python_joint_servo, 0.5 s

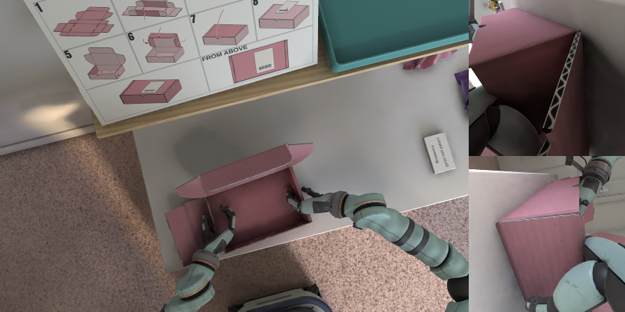R joints 58 51 -39 94 100 -52 -56, 620 -115 26, 55 17 -82, -9 99 15, 18, tips 12 24 104, 17 55 105, 3 56 105. L joints 44 39 -29 110 44 -53 -37, 620 110 37, 85 9 -52, -11 99 0, 35, tips 12 -16 104, 18 -63 105, 4 -63 105. Torso joints 130. Base. Camera 647 51 1184, 9 -2 -100, -25 -97 0
right.servo_j([1.019, 0.891, -0.688, 1.637, 1.739, -0.902, -0.970])
right.gripper.move(0.018)
right.move_thumb(0.012, 0.024, 0.104)
right.move_index(0.017, 0.055, 0.105)
right.move_middle(0.003, 0.056, 0.105)
left.servo_j([0.759, 0.676, -0.502, 1.918, 0.774, -0.929, -0.638])
left.gripper.move(0.035)
left.move_thumb(0.012, -0.016, 0.104)
left.move_index(0.018, -0.063, 0.105)
left.move_middle(0.004, -0.063, 0.105)
torso.move(0.130)
base.move(0.000, 0.000, 0.000)

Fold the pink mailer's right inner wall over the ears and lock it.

right.servo_j([0.991, 0.867, -0.690, 1.610, 1.696, -0.870, -1.026])
right.gripper.move(0.019)
right.move_thumb(0.012, 0.023, 0.104)
right.move_middle(0.003, 0.055, 0.105)
left.servo_j([0.765, 0.675, -0.506, 1.902, 0.776, -0.915, -0.651])
left.gripper.move(0.036)
left.move_thumb(0.012, -0.015, 0.105)
left.move_middle(0.004, -0.063, 0.106)
torso.move(0.128)
